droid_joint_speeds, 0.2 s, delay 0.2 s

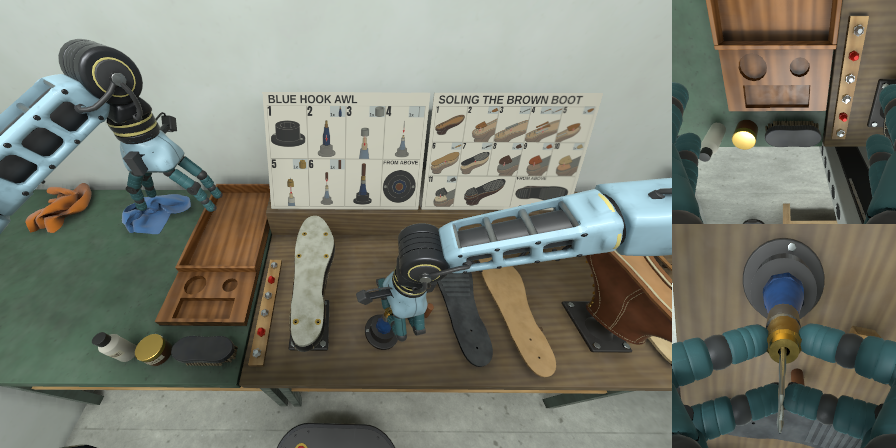R joints 105 37 -125 125 -95 62 -109, 356 -120 95, 0 0 -100, 97 23 0, 12, tips 19 -14 108, 19 14 109, -19 6 104, -19 -6 104. L joints 78 55 -57 93 -96 113 -56, 497 313 286, 0 0 -100, 0 -100 0, 112, tips 19 66 131, 19 -66 131, -19 -66 131, -19 66 131. Torso joints 727. Base. Camera 133 2 625, 67 1 -74, 2 -100 0

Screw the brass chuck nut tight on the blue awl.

[-0.09, -0.05, 0.09, 0.07, -0.06, 0.07, 2.36, 1.00, 0.000, -0.005, 0.006, 0.000, 0.005, 0.005, 0.000, 0.006, 0.002, 0.000, -0.006, 0.002, 0.00, 0.00, 0.00, -0.01, 0.00, 0.00, 0.00, 0.00, 0.000, 0.000, 0.000, 0.000, 0.000, 0.000, 0.000, 0.000, 0.000, 0.000, 0.000, 0.000, -0.001, 0.000, 0.000, 0.00]
